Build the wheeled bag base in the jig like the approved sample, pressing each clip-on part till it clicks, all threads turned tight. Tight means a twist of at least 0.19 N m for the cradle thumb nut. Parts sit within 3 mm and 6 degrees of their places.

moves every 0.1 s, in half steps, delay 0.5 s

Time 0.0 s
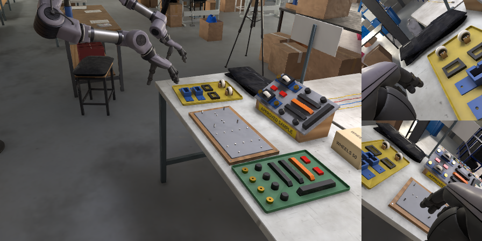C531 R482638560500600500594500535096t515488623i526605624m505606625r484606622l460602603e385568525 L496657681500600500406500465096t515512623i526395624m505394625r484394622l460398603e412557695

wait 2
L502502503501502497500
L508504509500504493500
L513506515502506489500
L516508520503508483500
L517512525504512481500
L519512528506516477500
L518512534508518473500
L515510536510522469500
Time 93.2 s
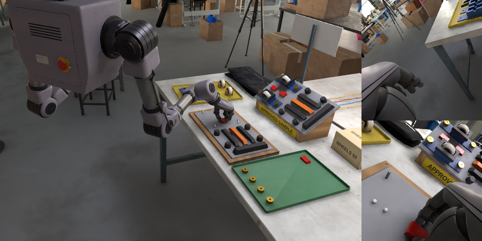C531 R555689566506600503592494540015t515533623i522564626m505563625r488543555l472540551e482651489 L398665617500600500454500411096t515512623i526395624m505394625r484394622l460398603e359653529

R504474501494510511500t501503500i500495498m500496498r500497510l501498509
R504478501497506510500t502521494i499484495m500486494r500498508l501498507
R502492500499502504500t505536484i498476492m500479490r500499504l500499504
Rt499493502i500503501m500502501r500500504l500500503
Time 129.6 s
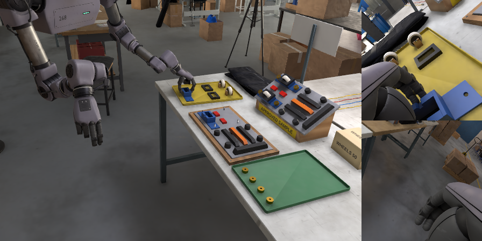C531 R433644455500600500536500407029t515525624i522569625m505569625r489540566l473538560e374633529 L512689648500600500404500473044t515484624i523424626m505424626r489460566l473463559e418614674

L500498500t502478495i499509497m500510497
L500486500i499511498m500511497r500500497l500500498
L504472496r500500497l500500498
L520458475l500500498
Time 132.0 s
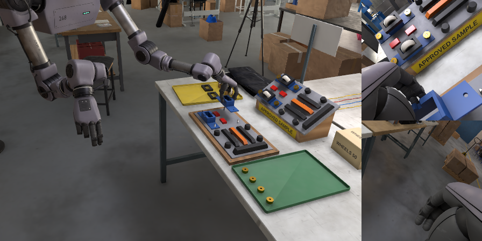C531 R433644454500600500535499407029t515525624i522569625m505569625r489540566l473538560e374633529 L564672585499600500406500466038t515481624i523428626m505427625r488457556l472460550e463618602

hold
hold
L502504500
L504508500
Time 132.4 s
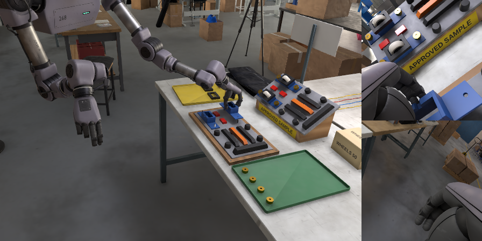C531 R433644455500600500536500407029t515525624i522569625m505569625r489540566l473538560e374633529 L567678580500600500406500465038t514481624i523428626m505427625r488457556l472460550e468613597

L502510500500498500500
L502510500
L500512500
L500510502
L500512502
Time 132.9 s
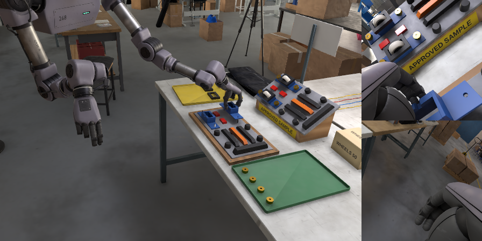C531 R433644455500600500536500407029t515525624i522569625m505569625r489540566l473538560e374633529 L567678580500600500406500465038t514481624i523428626m505427625r488457556l472460550e468613597

L500512500
L500510500
L500510498
L500512500
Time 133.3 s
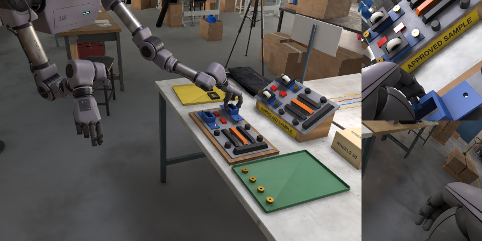C531 R433644455500600500536500407029t515525624i522569625m505569625r489540566l473538560e374633529 L567681580500600500407500464038t514481624i523428626m505427625r488457556l472460550e469612596

L500512500
L500510500
L500510500
L500512500
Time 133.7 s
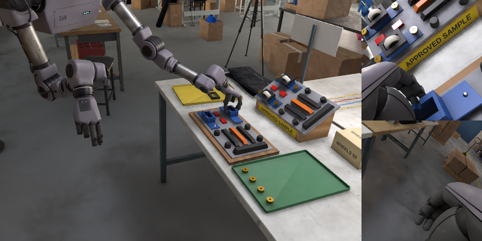C531 R433644455500600500536500407029t515525624i522569625m505569625r489540566l473538560e374633529 L567683580500600500407500464038t514481624i523428626m505427625r488457556l472460550e470611596

L500500500
hold
hold
hold
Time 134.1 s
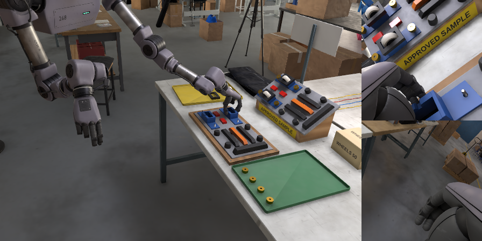C531 R433644455500600500536500407029t515525624i522569625m505569625r489540566l473538560e374633529 L567686580500600500407500464038t514481624i523428626m505427625r488457556l472460550e471610595

hold
L498502500t502481496i499509498m500509497
L498504500t501491499i500504499m500504499
Lt500501500i500499500m500500501
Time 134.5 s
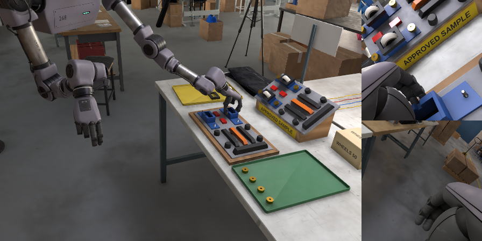C531 R433644455500600500536500407029t515525624i522569625m505569625r489540566l473538560e374633529 L568686580500600500407500464038t514482625i523428625m505428625r488457556l472460550e471609595

Lm500499500
Li500499500m500499500
L498502500t500501500i500499500m500499499
L500488500t500502500i500498500m500498500
L500472504t500505500i501493500m500494500r500501502l500501501
L503448520t501505500m500494500r500501505l500501504
L505432540500502500500t501496500i500503500m500502500r500502510l501502509
L508434567500504500500t501493500i500505500
